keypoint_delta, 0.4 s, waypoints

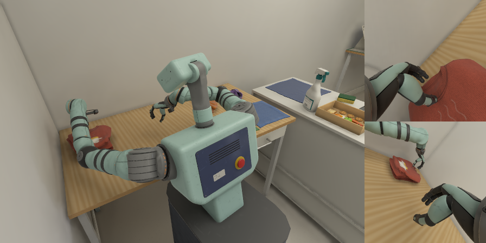R -154 586 931, -23 97 2, -87 -21 44, 35, tips 13 16 104, 18 63 105, 3 63 105. L -554 650 971, 1 100 0, 49 0 -87, 43, tips 11 -11 105, 19 -68 105, 3 -67 104. Base. Camera 1523, -2 55 84, 100 4 0

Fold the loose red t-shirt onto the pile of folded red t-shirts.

R500500500t500500500m500500500 L492529516511492480516506472t502499500i500500500m501501501
